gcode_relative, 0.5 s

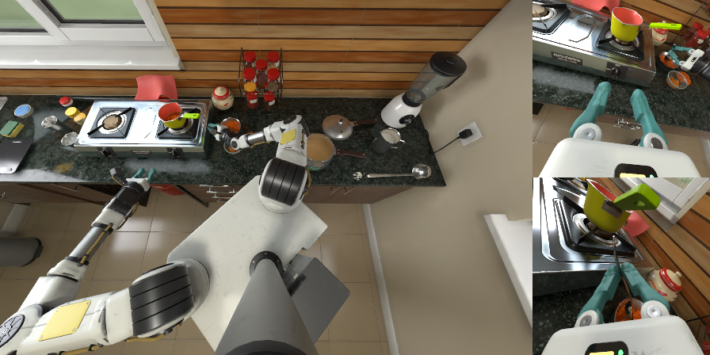R 594 -239 146, 98 17 -14, 22 -64 74, 1. L 533 111 234, 63 -63 -45, -70 -71 0, 29. Camera -17 -39 912, 26 -25 -93, -70 -71 0

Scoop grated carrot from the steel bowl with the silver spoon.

T1 G91 G1 X2.1 Y9.5 Z-34.6 A-7.0 B0.2 C-1.2 S0.0
